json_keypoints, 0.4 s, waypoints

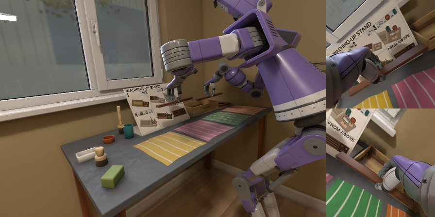R 443 -131 152, 0 0 -100, 100 0 0, 19, tips 15 28 124, 21 63 125, 4 62 125, -13 61 121. L 446 227 173, 0 0 -100, -100 0 0, 19, tips 15 -28 124, 21 -63 125, 4 -63 125, -12 -62 122. Base. Camera -208 892 329, 74 -64 -21, -66 -74 -8
{"right": {"points": [443.9, -131.2, 271.6, 423.8, -131.1, 151.7, 462.8, -131.1, 151.5], "thumb": [15.1, 28.3, 124.3], "index": [20.7, 62.7, 125.0], "middle": [4.2, 61.9, 125.2], "ring": [-12.8, 60.9, 121.2]}, "left": {"points": [446.1, 227.7, 292.9, 426.2, 227.5, 172.9, 465.3, 227.5, 172.8], "thumb": [15.2, -28.5, 124.3], "index": [21.5, -62.5, 125.3], "middle": [4.1, -62.8, 125.4], "ring": [-12.2, -62.4, 121.6]}, "base": [0.0, 0.0, 0.000]}

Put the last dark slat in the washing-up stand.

{"right": {"points": [444.2, -129.9, 271.7, 431.6, -130.0, 151.8, 455.5, -130.0, 151.7], "thumb": [12.9, 45.4, 119.3], "index": [20.3, 54.2, 122.1], "middle": [4.5, 56.0, 123.1], "ring": [-12.4, 57.1, 119.8]}, "left": {"points": [446.4, 228.9, 292.6, 434.0, 228.6, 172.7, 458.1, 228.6, 172.6], "thumb": [15.8, -45.4, 119.3], "index": [20.5, -52.7, 122.3], "middle": [4.7, -58.1, 123.7], "ring": [-12.5, -60.0, 121.2]}, "base": [0.0, -29.0, 0.000]}
